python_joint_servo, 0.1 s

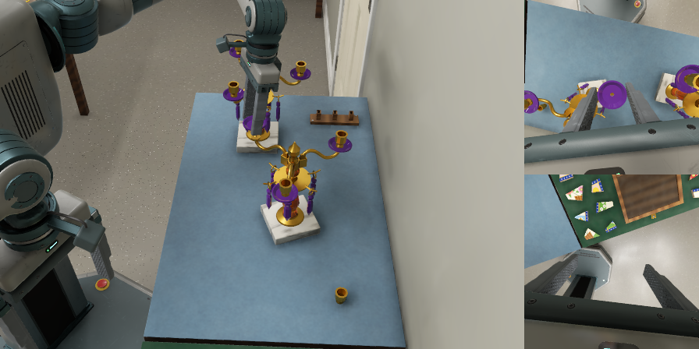R joints 110 47 -87 122 -69 97 -103, 478 -211 1180, 0 0 -100, 0 -100 0, 128. L joints 74 85 -73 130 97 -88 -87, 391 414 1021, -5 -14 -99, -75 66 -5, 55. Torso joints 763. Base. Camera 893 -414 1821, -35 61 -71, 87 50 0
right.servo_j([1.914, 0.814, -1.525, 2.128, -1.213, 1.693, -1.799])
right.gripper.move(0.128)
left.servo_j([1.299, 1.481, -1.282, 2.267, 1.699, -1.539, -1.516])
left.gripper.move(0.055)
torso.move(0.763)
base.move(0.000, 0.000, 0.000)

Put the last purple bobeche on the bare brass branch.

left.servo_j([1.287, 1.474, -1.289, 2.265, 1.685, -1.525, -1.509])
left.gripper.move(0.047)
base.move(0.000, 0.000, 0.001)
